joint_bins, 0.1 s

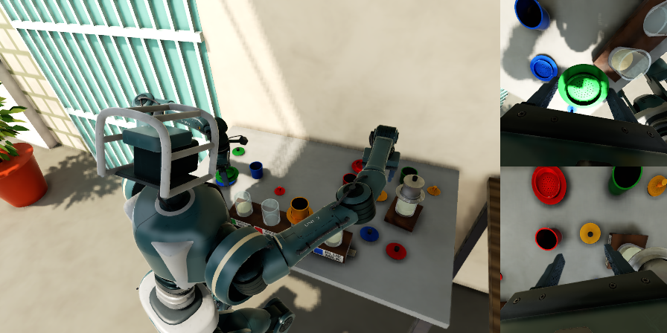R joints 99 20 -106 41 -74 78 -5, 666 -222 129, 15 7 -99, 41 -91 0, 75. L joints 122 55 -109 135 -71 83 32, 309 188 162, 0 0 -100, -69 -72 0, 88. Torso joints 326. Base. Camera -143 -558 964, 45 59 -67, 72 -69 -13

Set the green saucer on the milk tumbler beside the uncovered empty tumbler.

128 128 128 128 128 128 128 173 128 128 128 128 128 128 128 185 128 128 126 129
